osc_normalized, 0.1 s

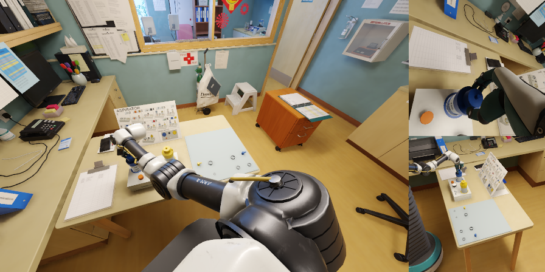R 669 -64 941, 0 0 -100, 84 55 0, 39, tips 15 18 124, 24 72 125, 6 72 125, -10 43 56, -22 42 51. Base. Head -43 45. Camera 52 -57 1562, 52 -48 -71, -68 -73 0

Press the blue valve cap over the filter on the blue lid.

[0.000, 0.001, 0.019, 0.000, 0.000, 0.000, -0.02, 0.000, 0.000, 0.000, 0.000, 0.000, 0.000, 0.000, 0.000, 0.000, 0.000, -0.007, 0.019, 0.000, -0.007, 0.016, 0.000, 0.000, 0.000, 0.000, 0.000]
